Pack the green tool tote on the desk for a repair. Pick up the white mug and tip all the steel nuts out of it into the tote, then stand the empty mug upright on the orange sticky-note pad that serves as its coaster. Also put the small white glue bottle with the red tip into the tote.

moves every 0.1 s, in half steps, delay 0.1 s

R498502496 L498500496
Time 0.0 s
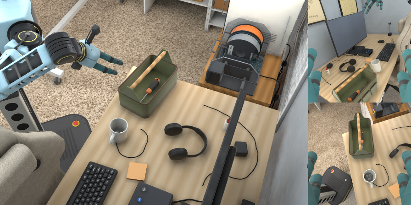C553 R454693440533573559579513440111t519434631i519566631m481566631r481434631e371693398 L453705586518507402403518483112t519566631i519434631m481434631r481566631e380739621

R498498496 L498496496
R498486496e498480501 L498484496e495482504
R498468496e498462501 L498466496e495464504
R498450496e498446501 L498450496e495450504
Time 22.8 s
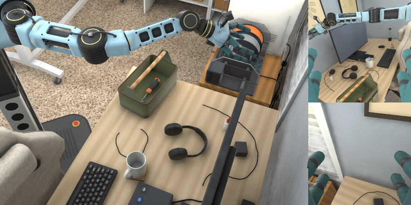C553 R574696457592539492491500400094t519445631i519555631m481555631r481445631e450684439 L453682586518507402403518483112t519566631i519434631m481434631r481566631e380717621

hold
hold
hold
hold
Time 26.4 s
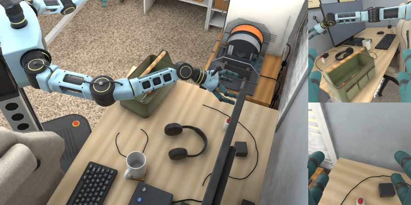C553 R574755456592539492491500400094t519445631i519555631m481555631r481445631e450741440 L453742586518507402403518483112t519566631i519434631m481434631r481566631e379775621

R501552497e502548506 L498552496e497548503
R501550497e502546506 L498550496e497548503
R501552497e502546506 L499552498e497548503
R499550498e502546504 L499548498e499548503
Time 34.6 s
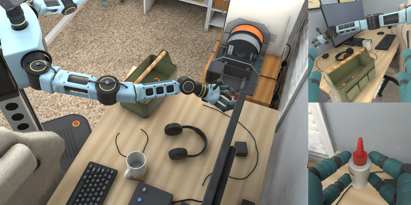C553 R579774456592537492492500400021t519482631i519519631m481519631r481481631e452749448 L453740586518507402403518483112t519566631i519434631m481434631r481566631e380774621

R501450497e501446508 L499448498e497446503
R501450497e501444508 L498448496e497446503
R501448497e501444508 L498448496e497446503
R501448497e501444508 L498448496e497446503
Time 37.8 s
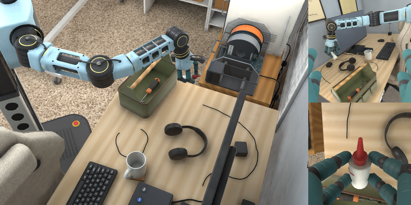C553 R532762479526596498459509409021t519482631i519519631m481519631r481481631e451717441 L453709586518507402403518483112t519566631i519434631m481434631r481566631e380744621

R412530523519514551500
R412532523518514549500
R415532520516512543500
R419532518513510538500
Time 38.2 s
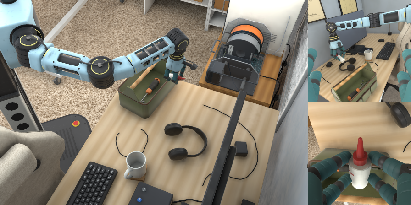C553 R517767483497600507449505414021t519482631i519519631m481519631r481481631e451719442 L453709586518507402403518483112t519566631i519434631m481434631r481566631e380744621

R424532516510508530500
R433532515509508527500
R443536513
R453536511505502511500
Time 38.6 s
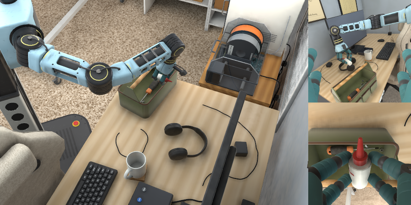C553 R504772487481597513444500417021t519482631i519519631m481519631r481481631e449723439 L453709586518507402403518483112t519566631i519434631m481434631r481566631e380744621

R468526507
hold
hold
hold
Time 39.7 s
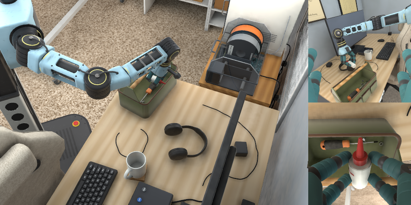C553 R498776488478596515443500418021t519482631i519519631m481519631r481481631e447725436 L453709586518507402403518483112t519566631i519434631m481434631r481566631e380744621

R497516497
R493528499
R491538499
R490540502
R487540505
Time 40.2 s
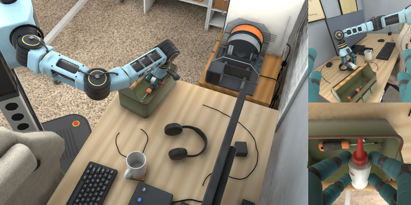C553 R498779489478596515443500418021t519482631i519519631m481519631r481481631e447726435 L453709586518507402403518483112t519566631i519434631m481434631r481566631e380744621

R485538506503500501500
R482536508505500507500
R480532510509500511500
R479530511511500515500
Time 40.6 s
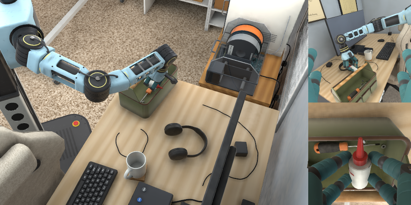C553 R495787490477596516444500417021t519482631i519519631m481519631r481481631e446729435 L453709586518507402403518483112t519566631i519434631m481434631r481566631e380744621

R479528511514500518500
R479524511515502520500
R480524510515500520500
R482522509515500520500
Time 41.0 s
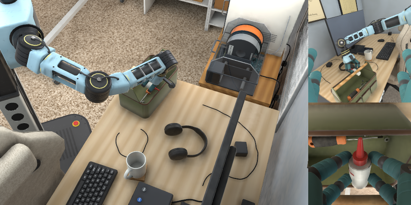C553 R491791493467591523443500418021t519482631i519519631m481519631r481481631e446732437 L453709586518507402403518483112t519566631i519434631m481434631r481566631e380744621

R484526509515500520500
R485528506512500519500
R487534505511500517500
R489538505509500511500
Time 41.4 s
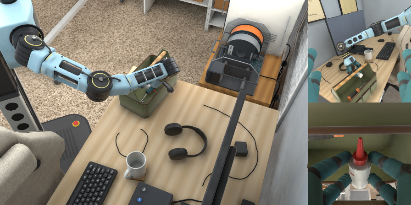C553 R489795495457585530443500418021t519482631i519519631m481519631r481481631e446735441 L453709586518507402403518483112t519566631i519434631m481434631r481566631e380744621

R489540505505500507500
R489538505
R487538505499500498500
R489538505498500494500
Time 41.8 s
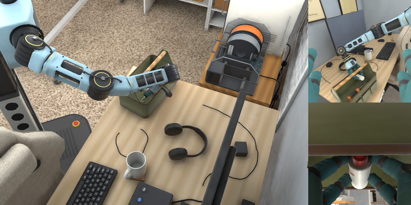C553 R486802496451580534443500418021t519482631i519519631m481519631r481481631e446739445 L453709586518507402403518483112t519566631i519434631m481434631r481566631e380744621

R489538505495500493500
R489540505494500492500
R487538505494500490500
R491536504494500490500
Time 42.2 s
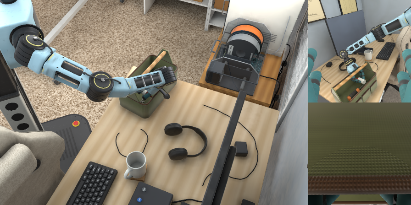C553 R484808498454583532444500417021t519482631i519519631m481519631r481481631e445741445 L453709586518507402403518483112t519566631i519434631m481434631r481566631e380744621

R492534501493500488500
R497532499492502486500
R503526497491502484500
R503518497493500488500
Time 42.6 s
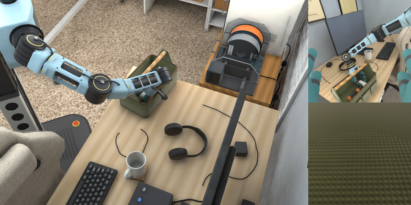C553 R483814498459587528444500417021t519482631i519519631m481519631r481481631e444742443 L453709586518507402403518483112t519566631i519434631m481434631r481566631e380744621

hold
R500504496499500498500
Rt499508498m501481493
hold
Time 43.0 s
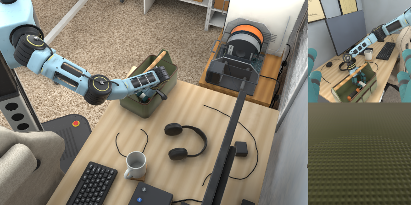C553 R484817498464590525443500418021t519482631i519519631m481519631r481481631e444742442 L453709586518507402403518483112t519566631i519434631m481434631r481566631e380744621

R499502498t500506498i500488496m500486495r500513496
Rt500503499i500496499m500495499r500504499
Rt501499500i500501500m500501500r500499500
Rt500497500i500504500m500504500r500497500
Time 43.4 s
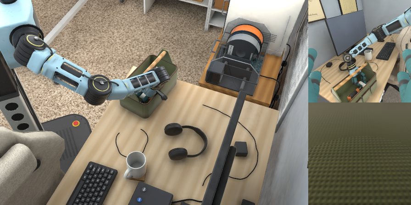C553 R484817498464590525443500418022t519481631i519519630m481519631r481481631e444742442 L453709586518507402403518483112t519566631i519434631m481434631r481566631e380744621

Rt500495500i500505500m500505500r500495500
Rt500491500i500509500m500509500r500492500
Rt500493500i500506500
Rm500504499
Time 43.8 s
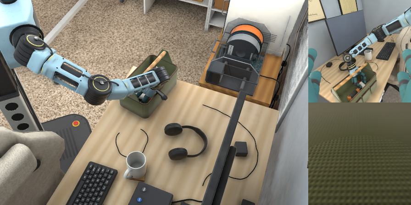C553 R484817498464590525443500418030t519477631i519523631m481523632r481477631e444742442 L453709586518507402403518483112t519566631i519434631m481434631r481566631e380744621

hold
hold
R499500498501500502500
R499488498506500508500
R499472498510500513500
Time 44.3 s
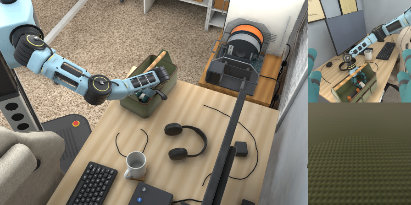C553 R484817498464590525443500418040t519471631i519528631m481528631r481472631e444742442 L453709586518507402403518483112t519566631i519434631m481434631r481566631e380744621

R508462492509500511500
R516454487
R523446482
R523440482
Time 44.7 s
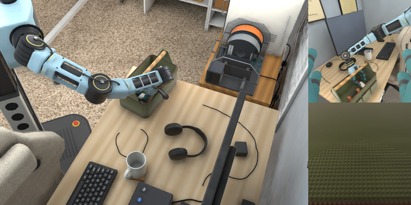C553 R485810498459586529443500418040t519471631i519528631m481528631r481471631e445741443 L453709586518507402403518483112t519566631i519434631m481434631r481566631e380744621

R525432481
R525426481
R526416479
R525410481
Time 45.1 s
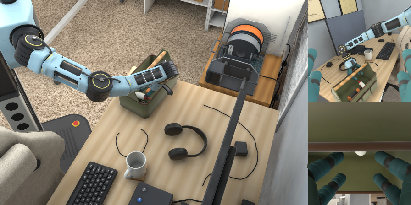C553 R489798495459586529443500418040t519471631i519528631m481528631r481471631e446736441 L453709586518507402403518483112t519566631i519434631m481434631r481566631e380744621

R525406481
R524406479498498501500
R522408480
R523410482
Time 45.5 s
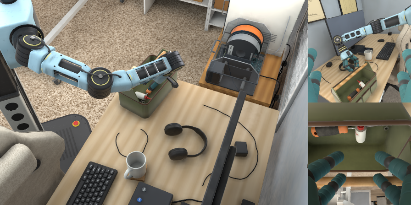C553 R494782491459586529443500418041t519471631i519528631m481528631r481471631e448730440 L453709586518507402403518483112t519566631i519434631m481434631r481566631e380744621

R521414483
R519422483
R513448488
hold
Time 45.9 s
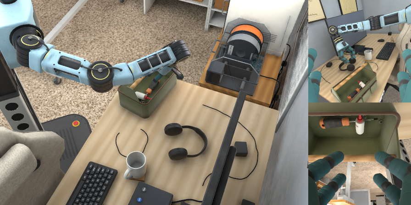C553 R498766489459586528443500418041t519471631i519528631m481528631r481471631e450723442 L453709586518507402403518483112t519566631i519434631m481434631r481566631e380744621

hold
hold
hold
hold
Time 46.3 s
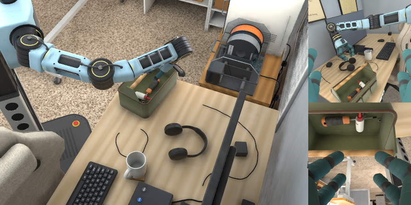C553 R499763488458586528444500417041t519471631i519528631m481528631r481471631e451721443 L453709586518507402403518483112t519566631i519434631m481434631r481566631e380744621

hold
hold
hold
hold
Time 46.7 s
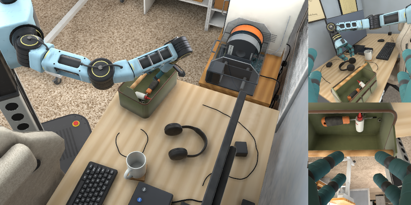C553 R499763488458586528444500417041t519471631i519528631m481528631r481471631e451721443 L453709586518507402403518483112t519566631i519434631m481434631r481566631e380744621

hold
hold
hold
hold
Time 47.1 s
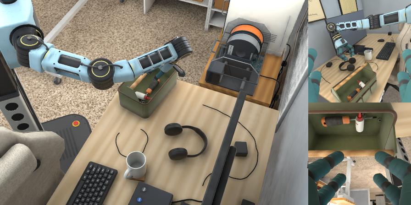C553 R499763488458586528444500417041t519471631i519528631m481528631r481471631e451721443 L453709586518507402403518483112t519566631i519434631m481434631r481566631e380744621

done
